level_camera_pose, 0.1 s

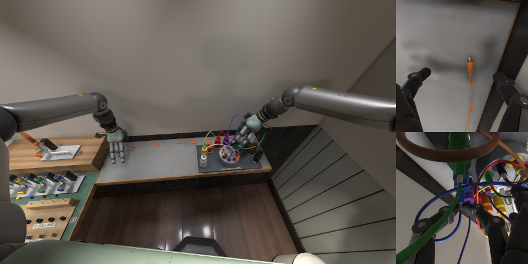R 217 529 499, -49 86 16, -30 0 -95, 1, tips 0 -12 145, 23 81 143, 0 7 146, -23 86 140. L -421 620 470, 1 100 0, -11 0 99, 102, tips 0 61 145, 23 -102 129, 0 -58 146, -23 -102 129. Base. Camera 1513, 0 72 69, 100 0 0
R554632375451586516470500405001t500500500i500500500m500500500r500500500 L395655368501600500489500599102t500500500i500500500m500500500r500500500 B500500500

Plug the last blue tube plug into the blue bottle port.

R554632375451586515470500405000t500523488i500503499m500469480r500499501 L395655368500600500489500599102r500501501
